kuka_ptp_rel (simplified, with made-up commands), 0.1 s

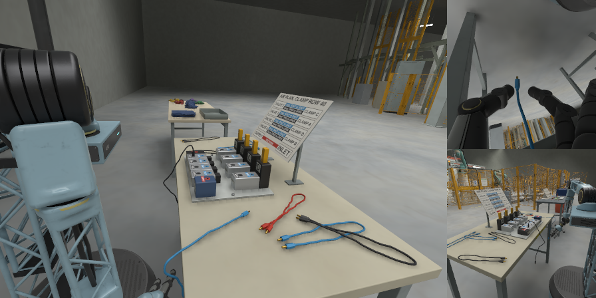R joints 73 76 3 105 -106 -35 -59, 384 -408 598, 52 34 -78, -14 94 31, 26, tips 0 -26 176, 30 123 159, 0 23 178, -30 123 158. Torso joints 553. Base. Camera 377 -852 1309, 27 91 -32, 96 -27 5

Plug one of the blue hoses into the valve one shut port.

PTP_REL {A1 -1.12, A2 1.10, A3 -0.45, A4 -1.60, A5 -0.70, A6 -0.96, A7 0.26}
GRIP(26.0)
